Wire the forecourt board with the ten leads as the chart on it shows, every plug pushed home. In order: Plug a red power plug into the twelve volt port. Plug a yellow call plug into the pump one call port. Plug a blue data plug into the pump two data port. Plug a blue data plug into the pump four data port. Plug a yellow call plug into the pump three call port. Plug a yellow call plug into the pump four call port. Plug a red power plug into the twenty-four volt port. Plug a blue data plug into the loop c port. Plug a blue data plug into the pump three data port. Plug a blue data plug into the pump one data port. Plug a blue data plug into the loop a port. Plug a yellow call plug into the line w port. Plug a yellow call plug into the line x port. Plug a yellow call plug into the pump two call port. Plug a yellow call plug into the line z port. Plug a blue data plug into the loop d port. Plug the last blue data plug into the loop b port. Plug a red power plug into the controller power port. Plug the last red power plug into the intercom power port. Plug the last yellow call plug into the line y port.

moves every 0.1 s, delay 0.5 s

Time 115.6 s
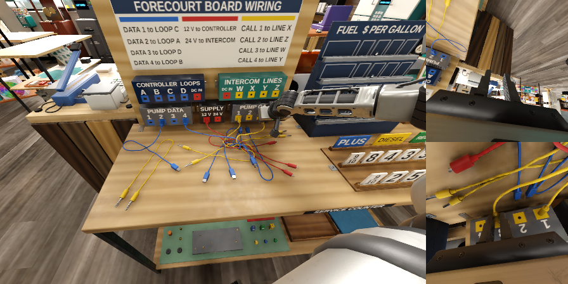C544 R556605394495577564400499493013e601535307 L383562292475576559408500461027e376552198 E477543

R499501514e492498506
R500501513
R500501513
hold
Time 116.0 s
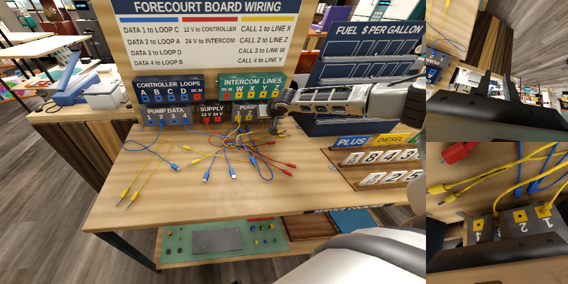C544 R556605398495577563400499493013e598535310 L383562292475576559408500461027e376552199 E477543

hold
hold
R500501510
R500500507
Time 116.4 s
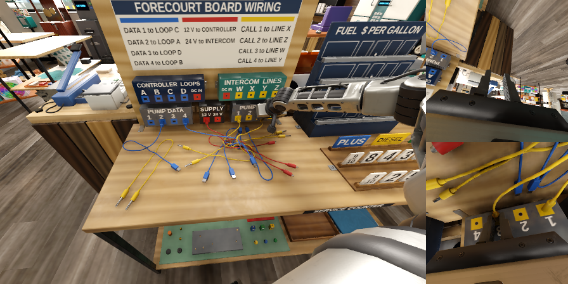C544 R555605401495577564400500492013e596534312 L383562292475576560408500461027e376552199 E477543

R500500504502500500500
R500500502501500500500
R500500502
hold
hold
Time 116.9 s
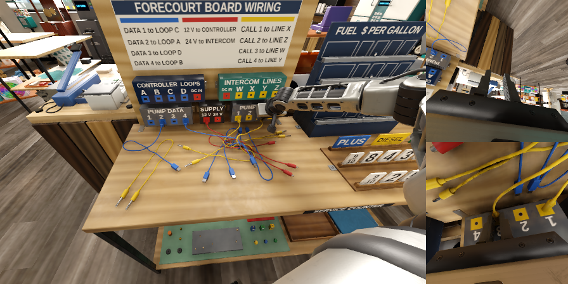C544 R556605401495577563400500492013e596534312 L383562292475576559408500461027e376552199 E477543

R500500502501500500512
hold
hold
hold
R500499499
